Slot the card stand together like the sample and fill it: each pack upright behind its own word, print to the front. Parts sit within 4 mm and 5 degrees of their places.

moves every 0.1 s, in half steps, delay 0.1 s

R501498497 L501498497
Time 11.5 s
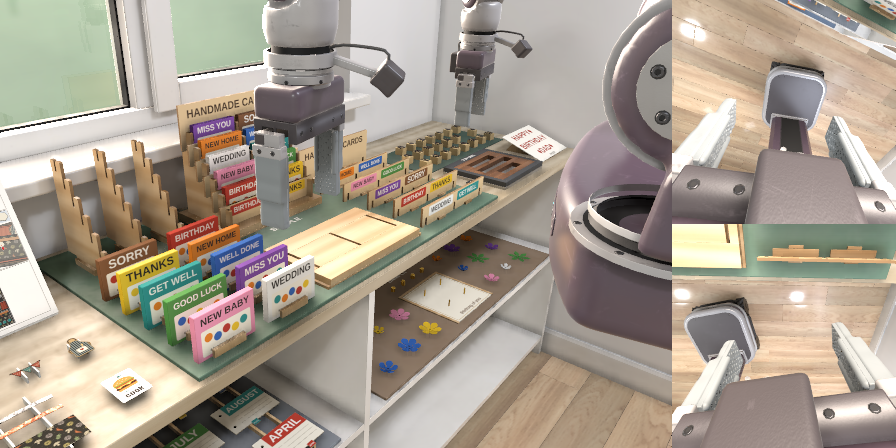C525 R571575535500600501548499588094e586471485 L495564396500600500548500588094e530453367

B502498499
B507492497
B514484493
B521475489
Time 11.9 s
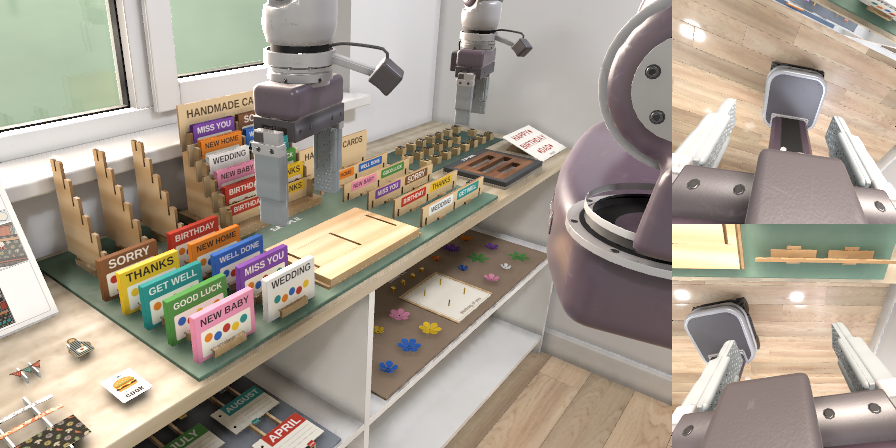C525 R571574537500600501549499587094e586472487 L495564398500600501549500587094e530453369

B528468486
B533462483
B538456481
B541452479
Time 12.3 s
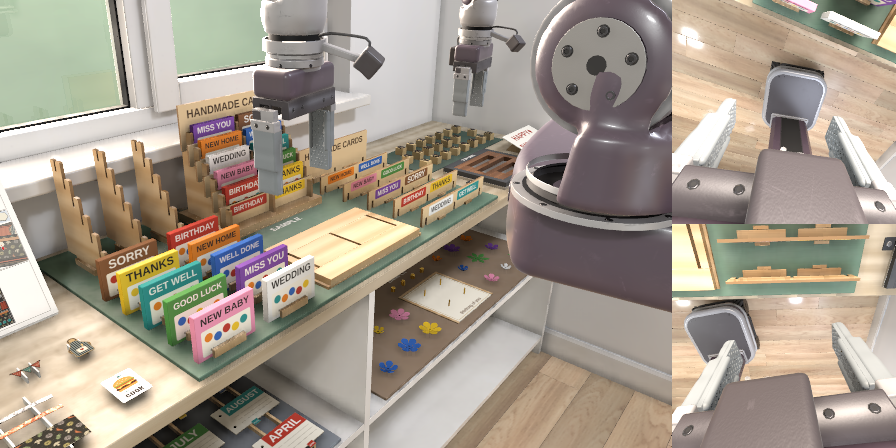C525 R574575557500600501552499585094e587472503 L492564422500600500553500585094e526453388

B543449478
B544448477
B545447478
B544449478
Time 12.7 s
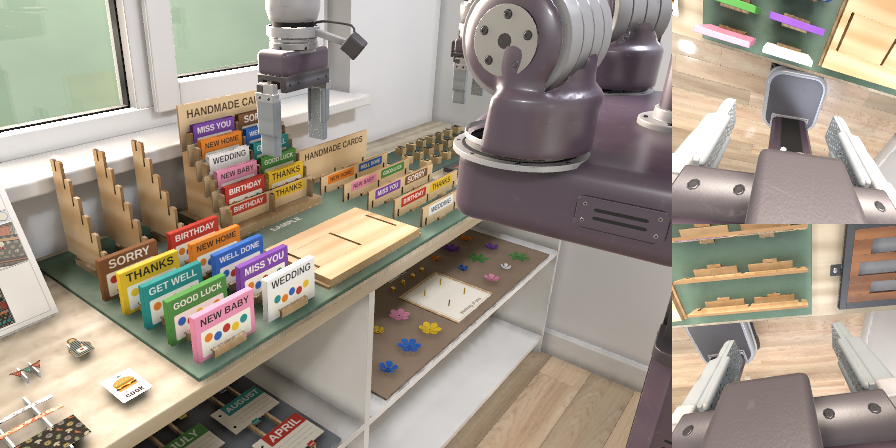C525 R580575586500600500558500582094e590472531 L490564457500600500558500581094e522453420

B541451479
B538456480
B534461483
B529467486
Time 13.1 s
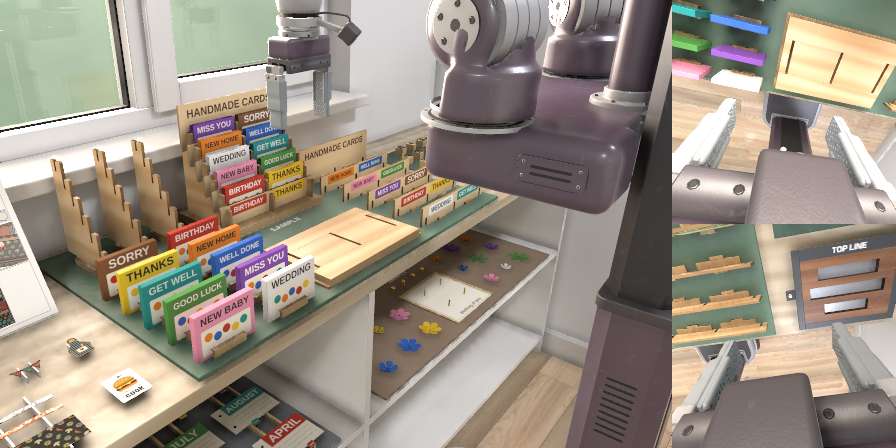C525 R588575613500600500563500578094e595471558 L490564489500600500563500578094e519453451

B522474489
B515482492
B508491496
hold
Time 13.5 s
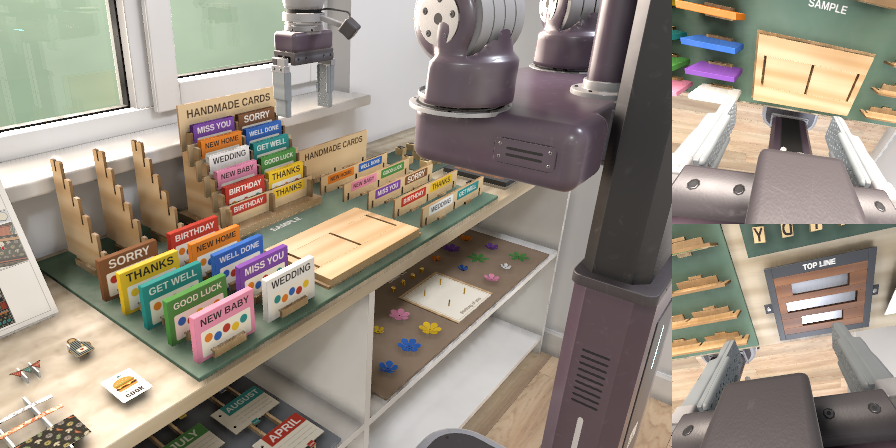C525 R593575626500600500565500576094e598471572 L490564505500600500565500576094e519453468

hold
hold
hold
hold
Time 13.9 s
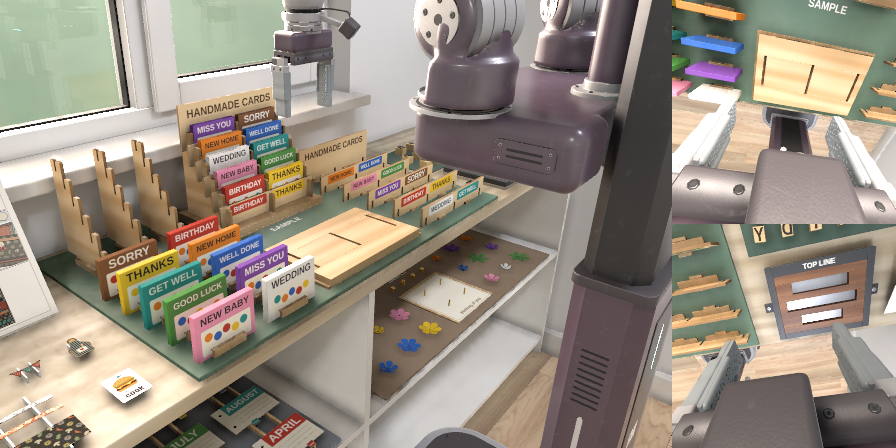C525 R592575625500600501565499576094e598471573 L490564504500600500565500576094e519453469

hold
hold
hold
hold
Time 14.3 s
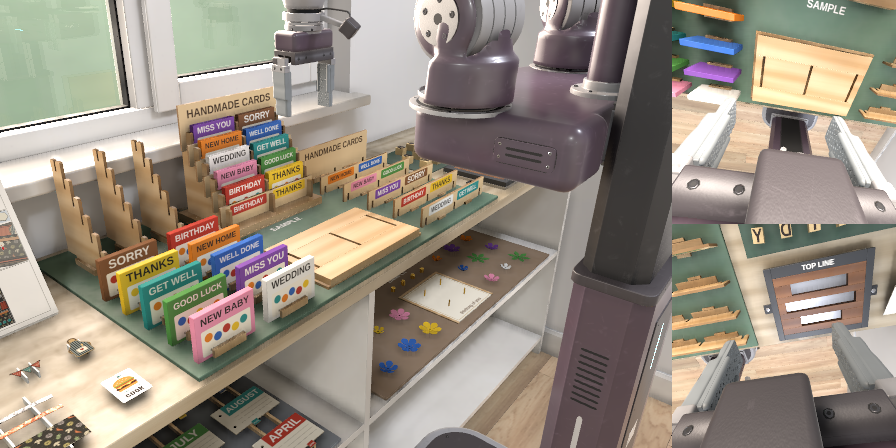C525 R592575626500600500565500576094e598471574 L490564505500600500565500576094e519453470

R500508497e499512501 L500508497e499510501
R501526499e499528501 L501526499e499528501
R501542499e500542503 L501542499e499542501
R500548497e500548503 L500550497e496548504
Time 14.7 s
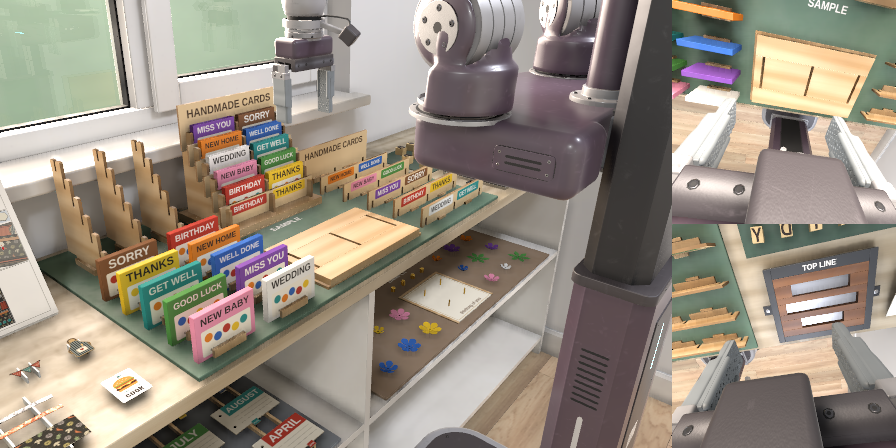C525 R593579626500600500565500576094e598474574 L490568505500600500565500576094e518456470

R500548497e499548501 L500550497e496548504
R500542497e499546501 L500546497e499546501
R500532497e500540497 L500534497e503540497
R500518497e500528494 L501518496e506528494
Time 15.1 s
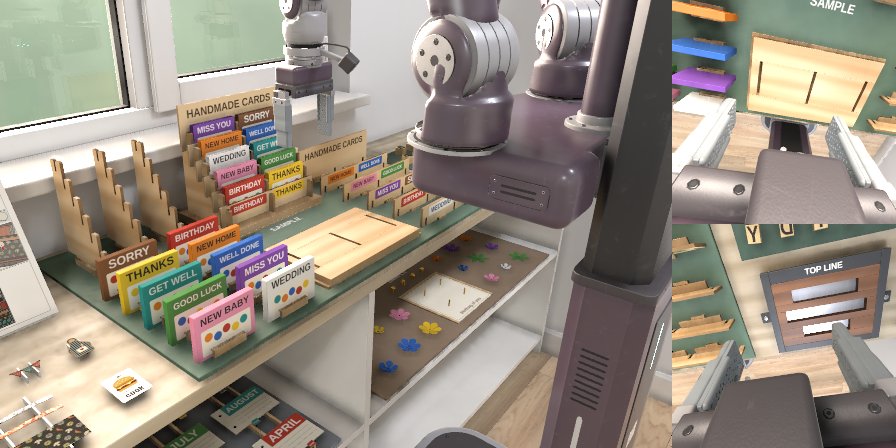C525 R592589626500600500565500576094e598484574 L490578505500600500565500576094e518466471

R500504497
hold
hold
hold
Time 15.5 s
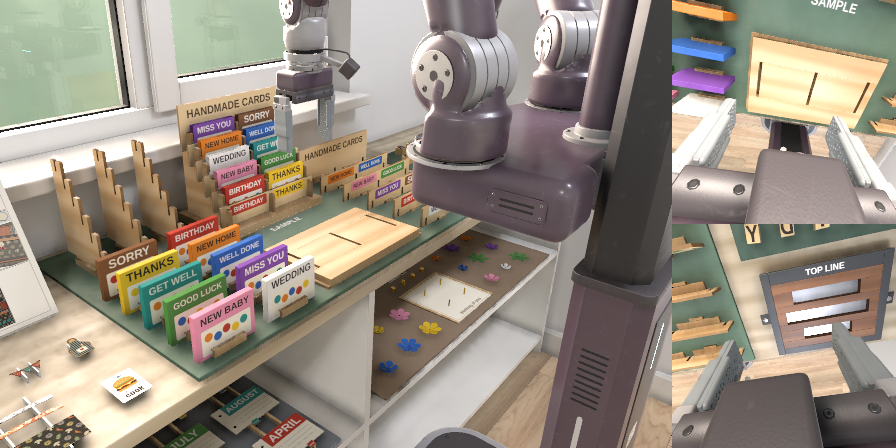C525 R592591626500600500565500576094e598487574 L490580505500600500565500576094e519469470

R498500496500498500460 L496502499500500500460
R493502485500492500460 L473508499501500501460
R485506472500482500460 L446516499504500504460
R475508460501472499475 L417524501507500507482
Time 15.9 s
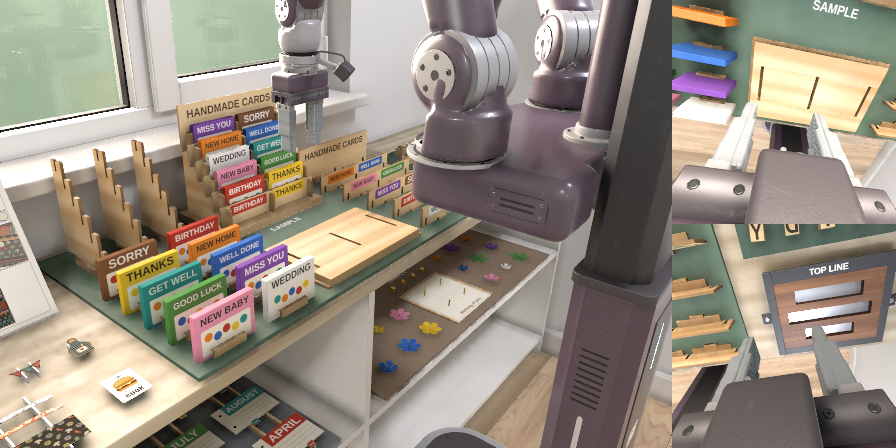C525 R591592624500600500562500579053e597487573 L487581505499600501565500576054e517470470

R469512451501466499500 L400532501506500508500
R468514447500464500500 L390534503507500510500
R468514447500462500500 L388534501509500511500
R468514447500462500500 L388532501509500511500
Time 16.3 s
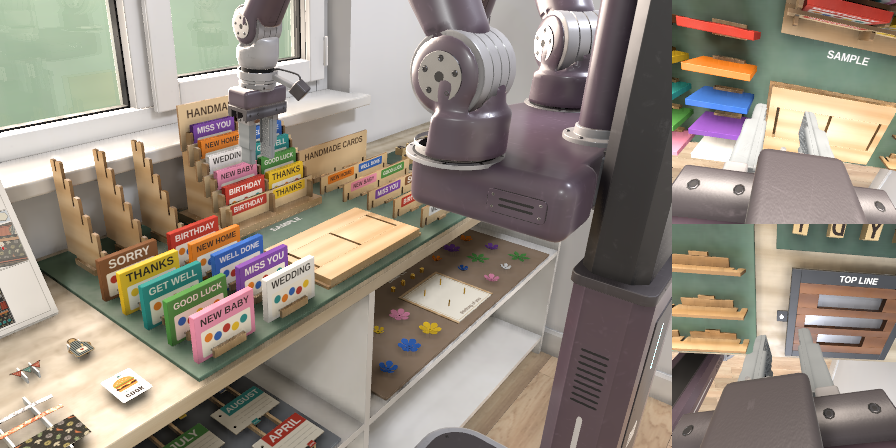C525 R585595615501600501540499591030e594485570 L466588506494600506565500576036e506477473

R467514444499462499500 L388532501507500510500
R468514447499462499500 L388532504507498510500
R468514447500462500500 L390532506509498511500
R468514447500464500500 L400530510507500510500
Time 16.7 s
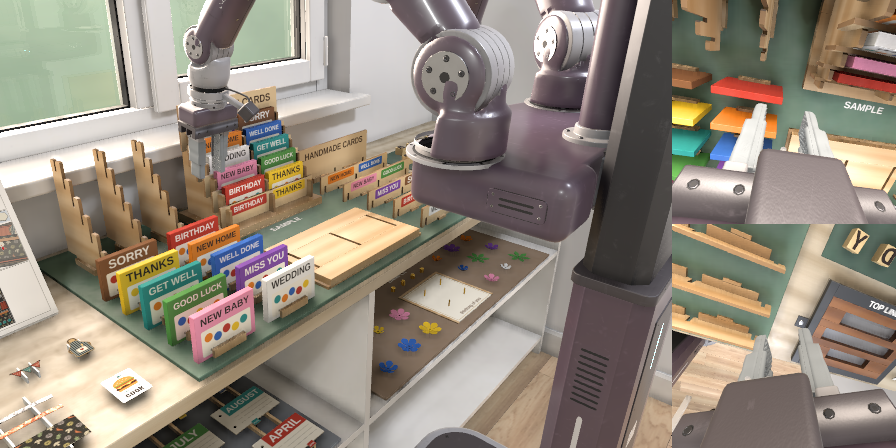C525 R578598604502600501513499599030e588483566 L442595507489599511565499576036e492489473

R469514446500464500500 L415524513506500508500
R469514448500462500500 L440516517
R469514448499462499500 L464508515502500504500
R469514448499462499500 L483502509
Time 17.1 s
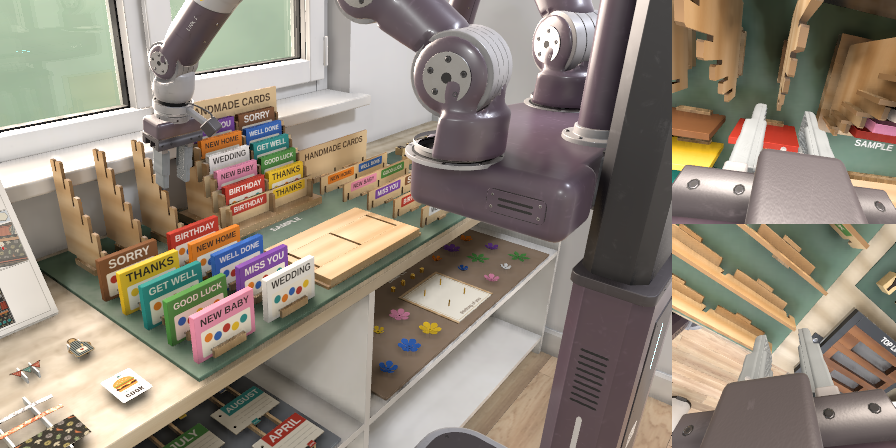C525 R570602593502600502485499599030e583482563 L426600511485598514565499576036e483501474

R469514446500462500500
R468514447499464501500
R468514447499464501500
R469516448500462500500
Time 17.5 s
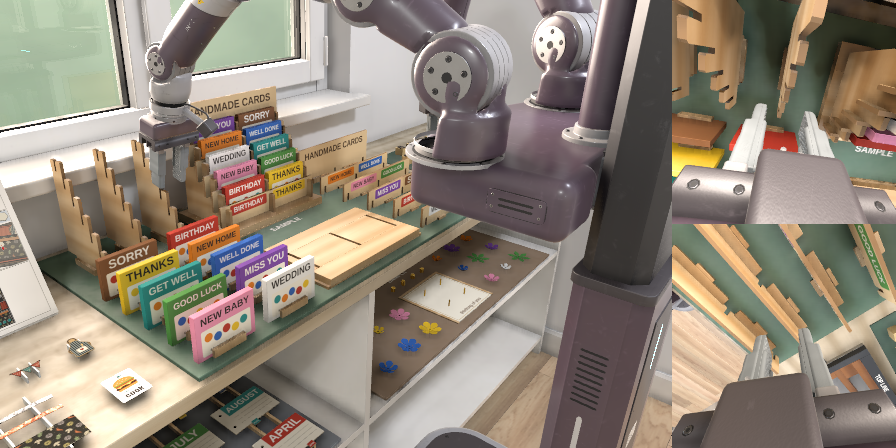C525 R563605582502600502459499591030e576482559 L425600511484598514565500576036e482502475

R469516448500462500500
R469514448500462500500
R468516450500464500500
R473522455500470500500
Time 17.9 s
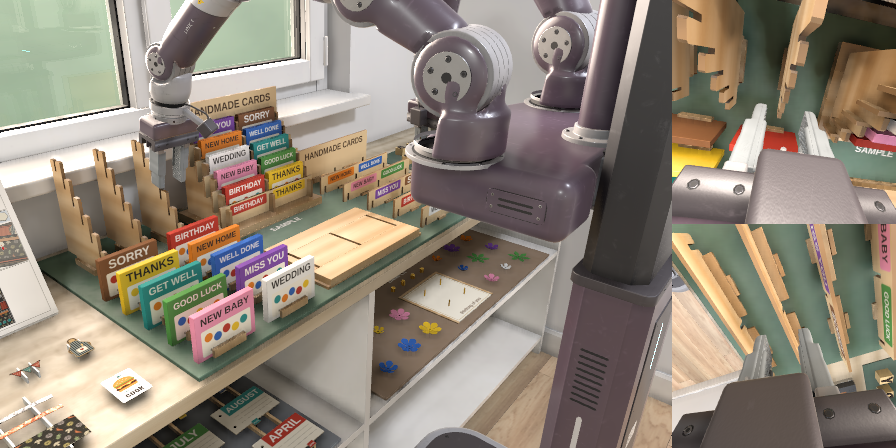C525 R556608571502600503435499576030e569484554 L425600511484598514565500576036e482502475

R481528465500476500500
R490530479499484501500
R497528492
R501518496500498500500
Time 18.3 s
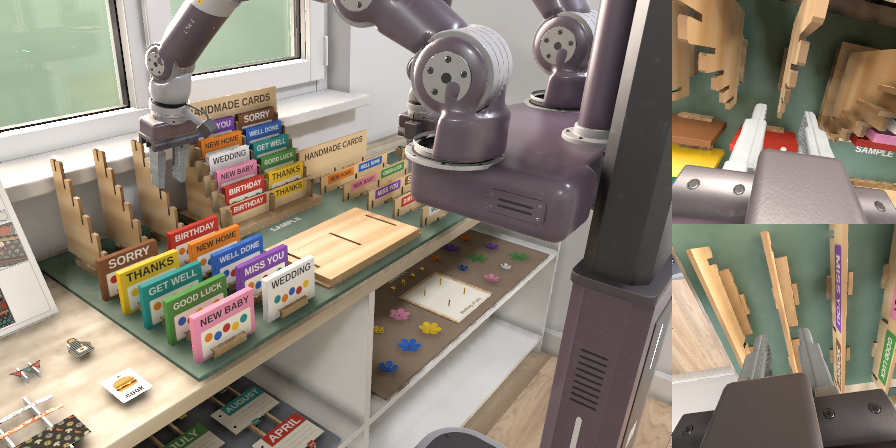C525 R552614565502600503424500565030e562488552 L425600511484598514565500576036e482502475

hold
R501498499
hold
hold
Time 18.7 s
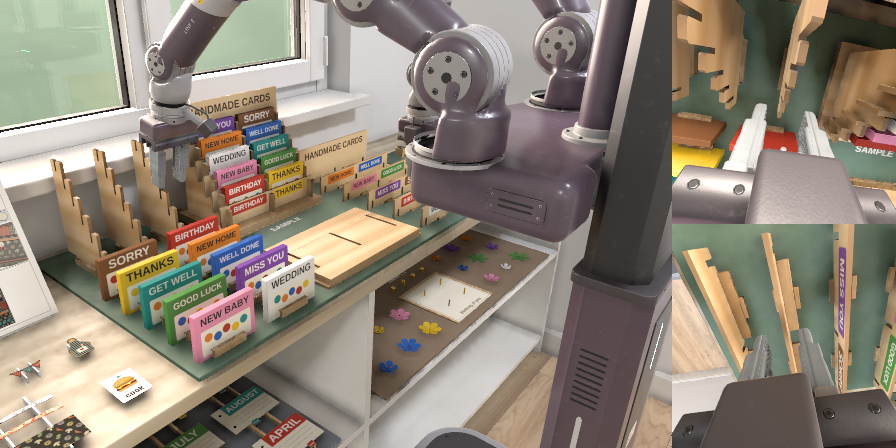C525 R552616565502600503424500565030e562491552 L425600511484598514565500576036e482502475

hold
R504498498 L503496500
hold
hold
hold
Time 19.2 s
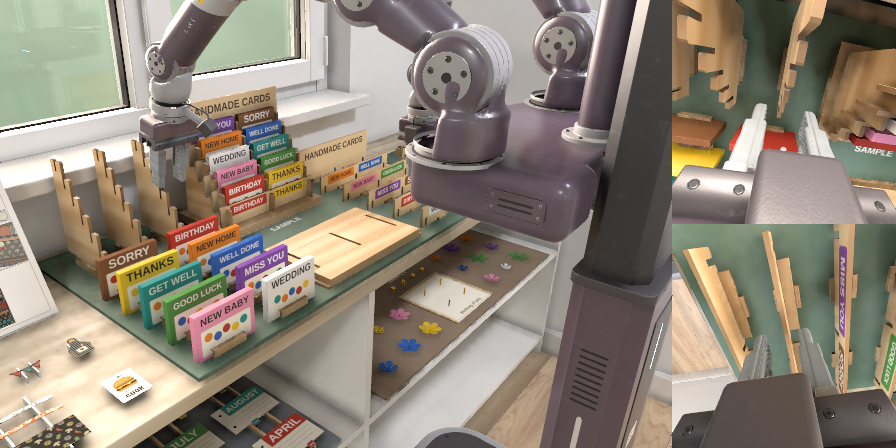C525 R552616565502600503424500565030e562490552 L425600511484598514565500576036e483502475

hold
L499520501
L496542504
L493556507
L492558509
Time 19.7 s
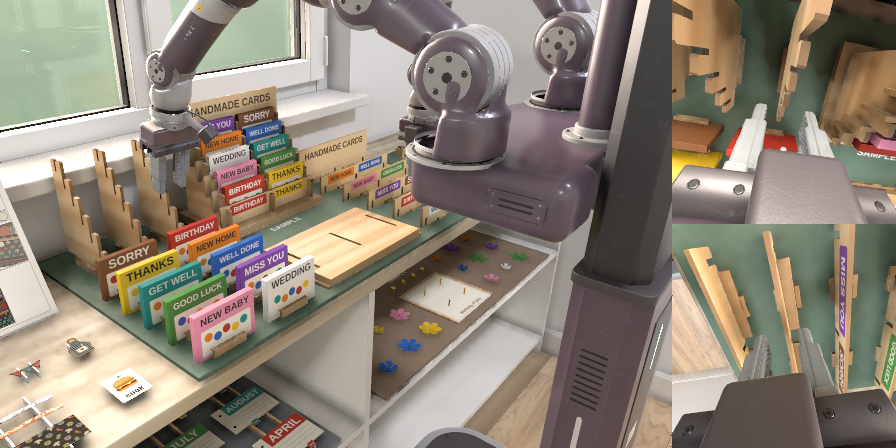C525 R552616565502600503424500565030e562490552 L424604512484598514565500576036e481506476

L493554507
L494544506
L496532504
L497522503
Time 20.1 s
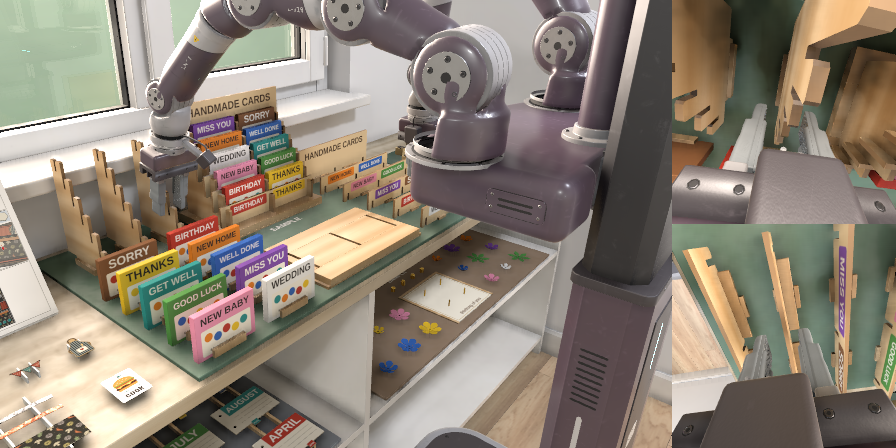C525 R552616565502600503424500565030e562490552 L423616514484598514565500576036e478516478

L500512500
L501502499
hold
L501496499500500500464
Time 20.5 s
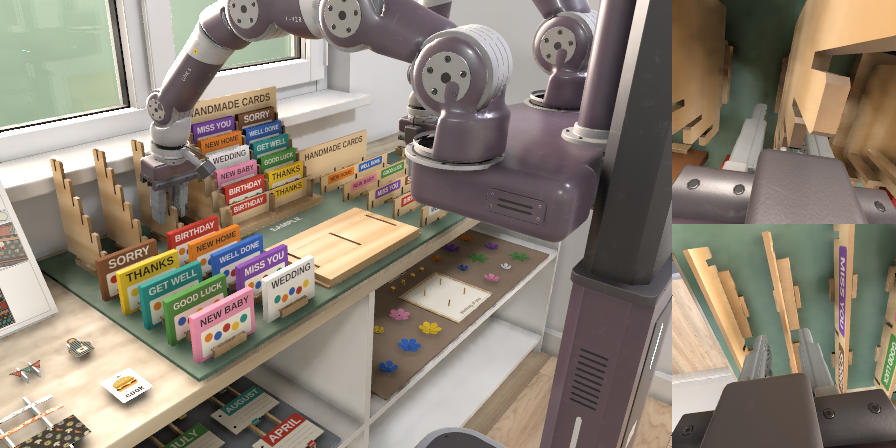C525 R552616565502600503424500565030e562490552 L422620514484598514565500576036e478520478

hold
hold
hold
L501494499
L501478499
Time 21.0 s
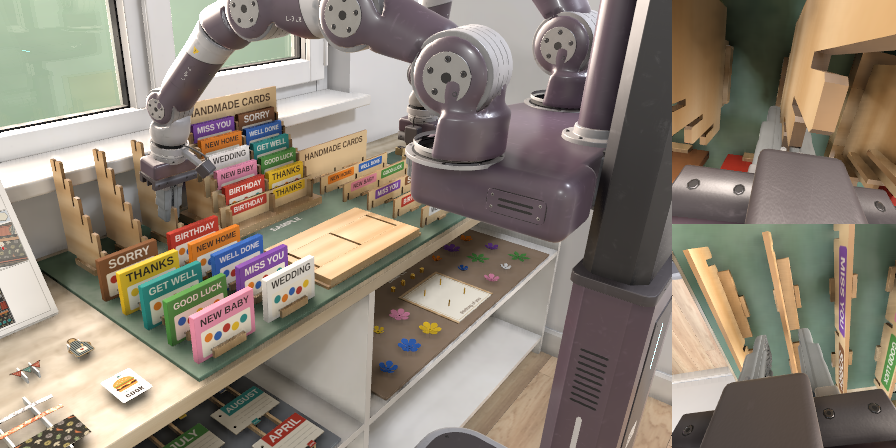C525 R552616565502600503424500565030e562490552 L422619514484598514565500576010e478519478

L503456500
L507432496
L512414490
L524408481
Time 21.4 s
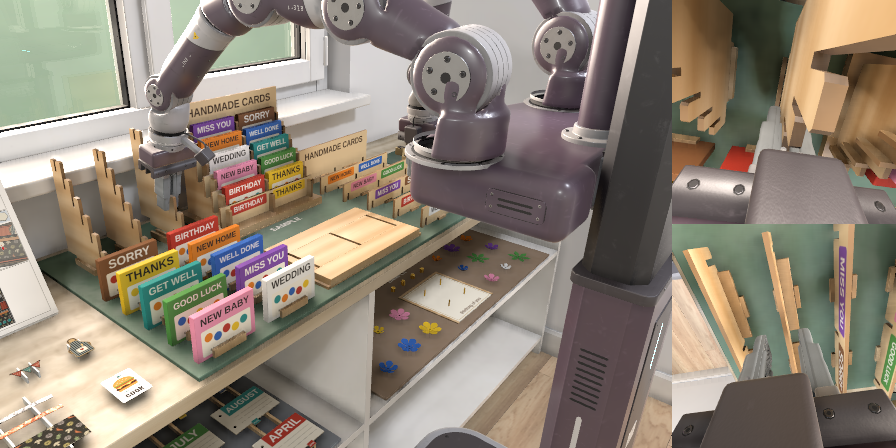C525 R552616565502600503424500565030e562490552 L422611514484598514565500576010e479513477

L537416472
L560438460
L579462451
L594480451
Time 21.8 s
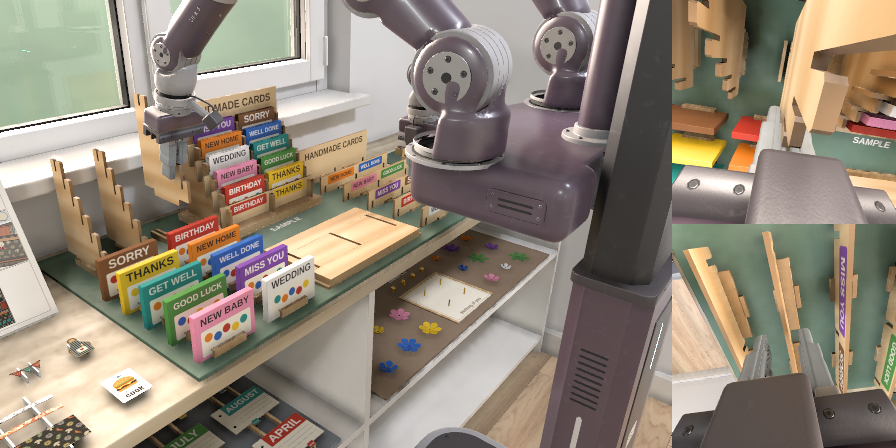C525 R552616565502600503424500565030e562490552 L430595508483598514565500576010e486495472

L602488459
L608492479
L610494500
L605496523
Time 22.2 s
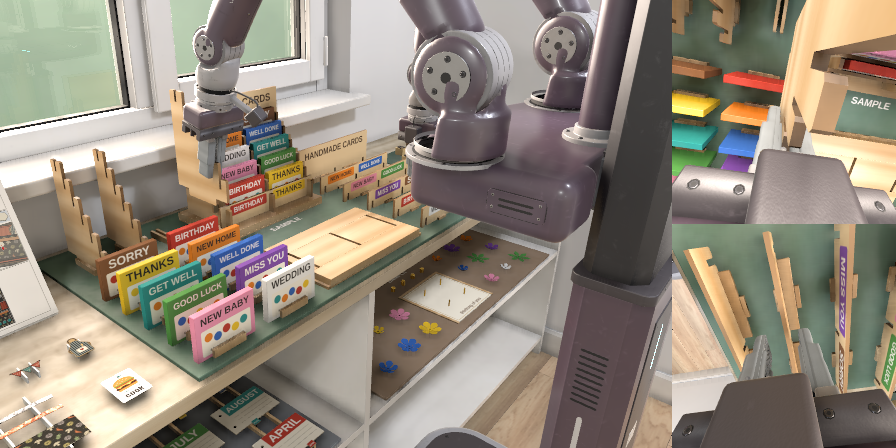C525 R552616565502600503424500565030e562490552 L450592501483598514565500576010e497482468

L602498541
L599500553
L598502557
L598508554
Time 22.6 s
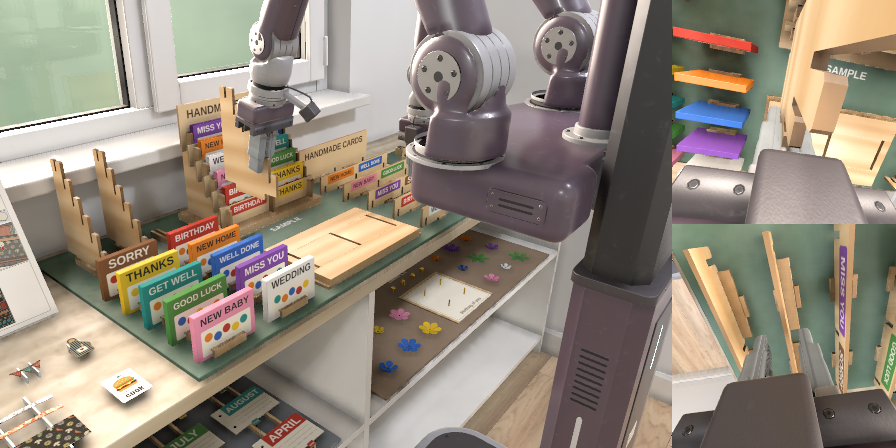C525 R552616565502600503424500565030e562490552 L471591508483598513565500576010e509478473

L602512547
L604514541
L606516537
L607520533
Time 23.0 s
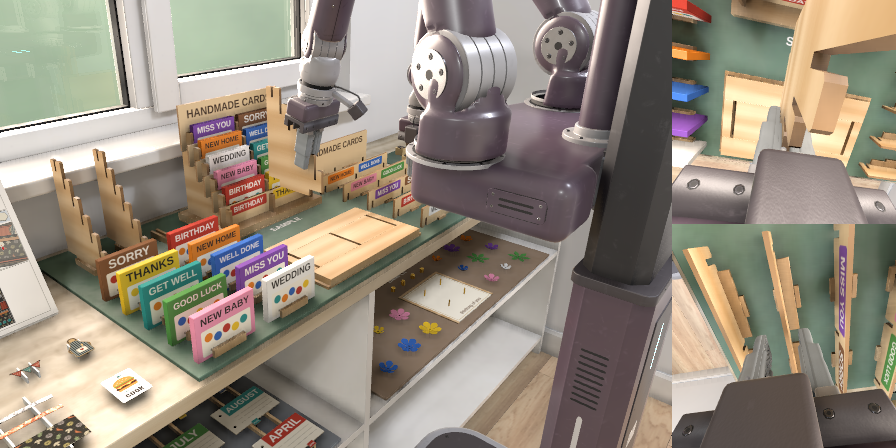C525 R552616565502600503424500565030e562490552 L492594519483598513565501576010e520478479

L607522530
L607522530
L605522528
L598528524
